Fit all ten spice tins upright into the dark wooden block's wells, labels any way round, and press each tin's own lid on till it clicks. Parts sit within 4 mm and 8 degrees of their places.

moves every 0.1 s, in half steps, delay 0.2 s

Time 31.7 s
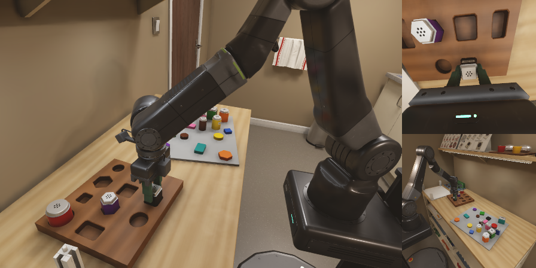C531 R478613358500600500534500594036e540486353

R503500501500500500511
hold
hold
hold
hold
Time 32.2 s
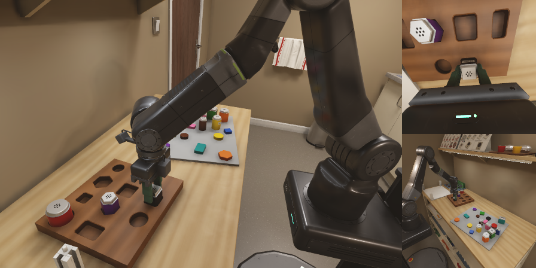C531 R478613358500600500534500594046e540486353

hold
R500476500
R501454502
R506440511
R510438524
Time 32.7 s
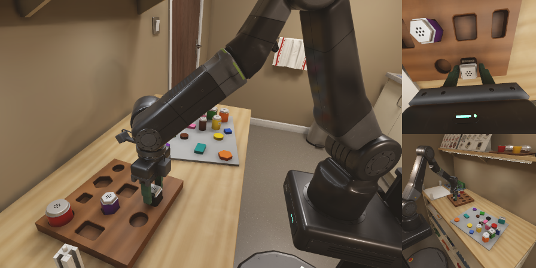C531 R478612358500600500535500594047e541486353

R518448555
R527464584500500500504
R532478599
R534488605
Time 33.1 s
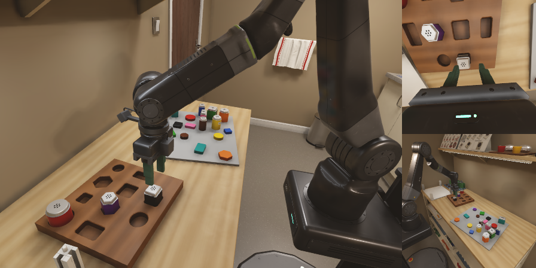C531 R480599364500600500534500594047e549479357

R534494605
R535498604
R535498602
R533498603
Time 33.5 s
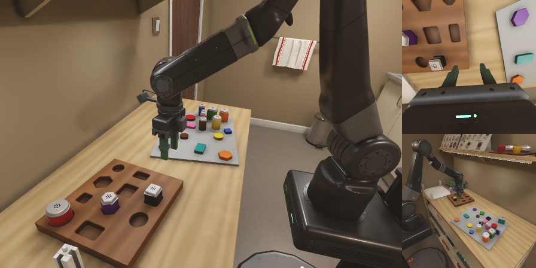C531 R486596387500600499534501594051e553477368

R533498603502498499500
R534498605
R533498603
R535498602
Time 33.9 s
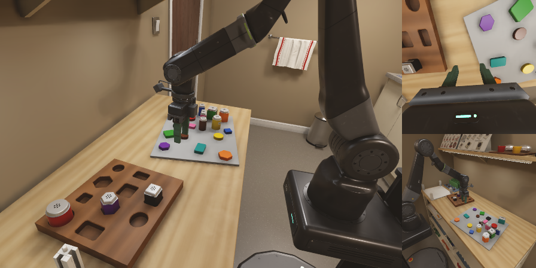C531 R493596410500600499534501594051e555476378

R535498602
R533498603
R533498603
R533500603
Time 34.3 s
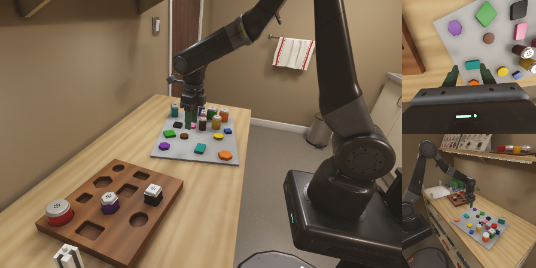C531 R501596433500600499534501594051e556478389

R532502601
R534506598
R530512587
R524520568501498502500
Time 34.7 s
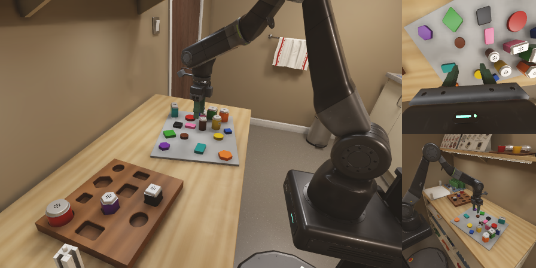C531 R508597457500600499534501594051e556482401

R513524540
R505524515502500499500
R503514501
hold
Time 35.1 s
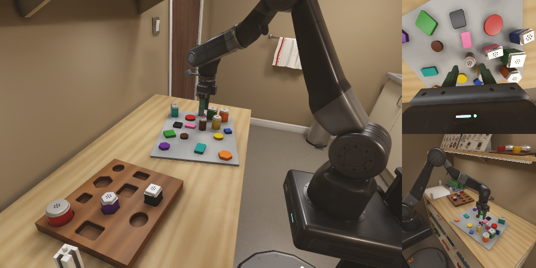C531 R513601472499600499533501594051e556487411

hold
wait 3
R501498496
R500498494
hold
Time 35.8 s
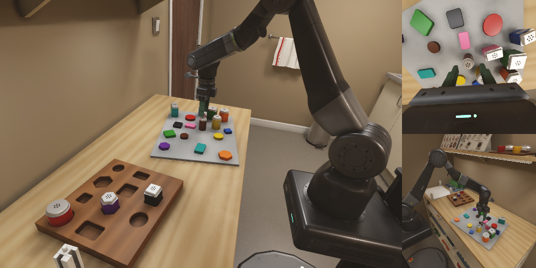C531 R513603473500600500533500594051e555488412

hold
hold
R503512497
R505528496
R503538497
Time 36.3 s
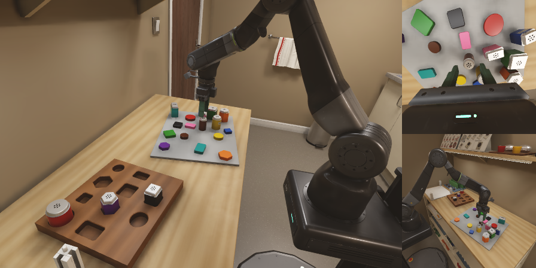C531 R513603472500600500533500594051e555488412

R501538497
R501530497
R503522497
R503510497
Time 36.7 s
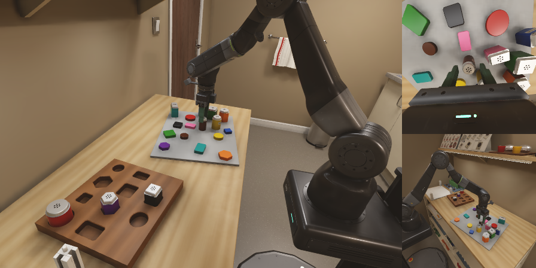C531 R513611472500600500533500594051e552491414

hold
hold
R501498497500500500471
hold
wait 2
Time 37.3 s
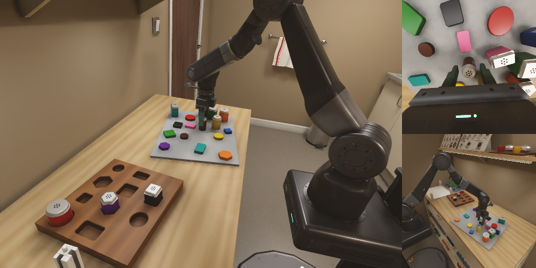C531 R513614472500600500533500594051e551493415

hold
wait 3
R501478497
R501454497
R501428497
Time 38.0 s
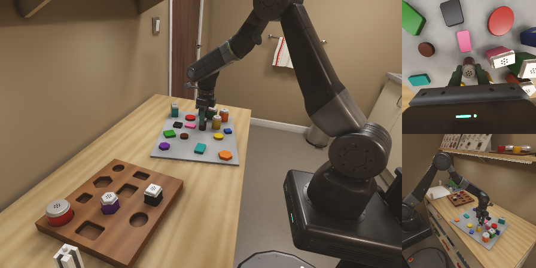C531 R513614472500600500533500594033e551493415

R499416496
R491422486
R478436471
R460456448
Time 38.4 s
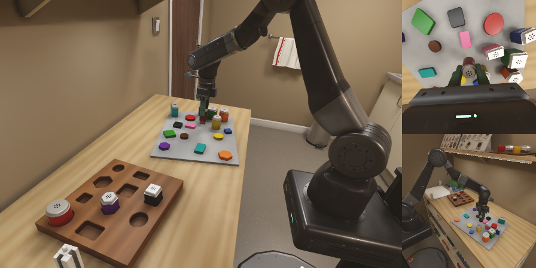C531 R513598471500600500533500594033e557485409

R443472428
R434484418
R433492416
R435496416
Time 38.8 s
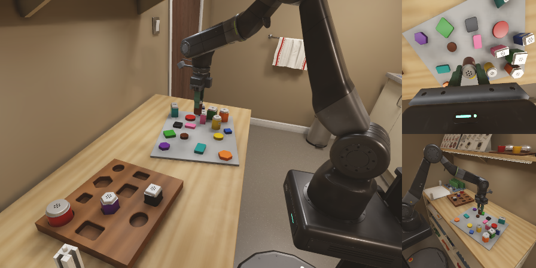C531 R502590459500600500533500594033e555482400

R435498416
R433500416
R433500416
R433498416
